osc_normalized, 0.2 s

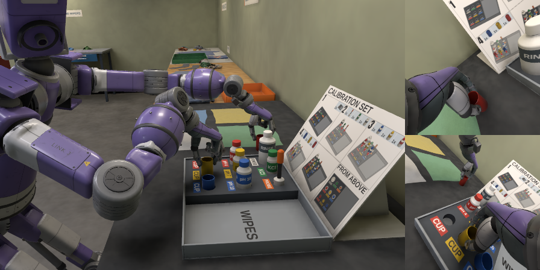R 527 12 80, -1 -2 -100, 93 38 -2, 29, tips 15 24 124, 24 68 125, 6 68 125, -10 43 56. L 745 250 54, 0 0 -100, -100 9 0, 29, tips 17 -24 124, 24 -67 125, 6 -68 125, -10 -43 56. Base. Camera 493 -816 480, 3 93 -36, 100 -4 -3

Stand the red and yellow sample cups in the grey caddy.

[0.000, -0.001, -0.040, 0.000, 0.000, 0.000, 0.71, 0.000, 0.000, 0.000, 0.000, 0.000, 0.000, 0.000, 0.000, 0.000, 0.000, 0.000, 0.000, 0.000, 0.000, 0.000, 0.000, 0.000, 0.000, 0.70, 0.000, 0.000, 0.000, 0.000, 0.000, 0.000, 0.000, 0.000, 0.000, 0.000, 0.000, 0.000, 0.000, 0.000, 0.000]
